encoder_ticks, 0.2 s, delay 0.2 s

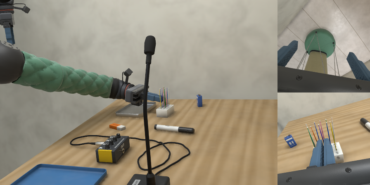R joints 54 34 -81 76 -19 -85 -71, 967 -358 62, 71 -68 -17, -69 -72 0, 3. L joints 140 8 -143 141 105 -29 100, 443 37 306, 0 0 -100, 0 -100 0, 110. Torso joints 804. Camera 579 -1492 369, 26 94 -23, 96 -28 -8
2660,2437,1121,2913,1835,1083,1236,3,3645,2137,426,3656,3241,1715,3184,110,804

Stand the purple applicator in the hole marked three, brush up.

2661,2443,1109,2950,1840,1051,1236,43,3645,2137,426,3656,3241,1715,3184,110,803
